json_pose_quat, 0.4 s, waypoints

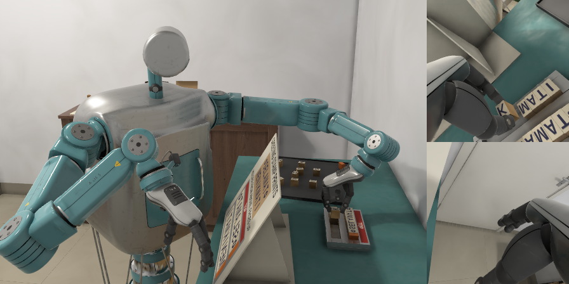R 468 -239 176, 0 0 -100, 100 0 0, 96, tips 15 -12 123, 21 106 124, 4 106 125. L 491 295 69, 0 0 -100, 83 56 0, 10, tips 15 -29 124, 15 -63 125, 7 -45 63. Base. Camera 1032 -710 650, -68 66 -32, 71 71 -3
{"right": {"position": [0.468, -0.239, 0.176], "rotation": [0.001, -0.707, -0.707, -0.001], "gripper": 0.096, "thumb": [0.015, -0.012, 0.123], "index": [0.021, 0.106, 0.124], "middle": [0.004, 0.106, 0.125]}, "left": {"position": [0.491, 0.295, 0.069], "rotation": [0.001, 0.468, 0.884, 0.001], "gripper": 0.010, "thumb": [0.015, -0.029, 0.124], "index": [0.015, -0.063, 0.125], "middle": [0.007, -0.045, 0.063]}, "base": [0.000, 0.000, 0.000]}

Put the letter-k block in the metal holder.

{"left": {"position": [0.489, 0.296, 0.049], "rotation": [0.002, 0.469, 0.883, 0.007], "gripper": 0.000, "thumb": [0.016, -0.043, 0.120], "index": [0.017, -0.050, 0.121]}}
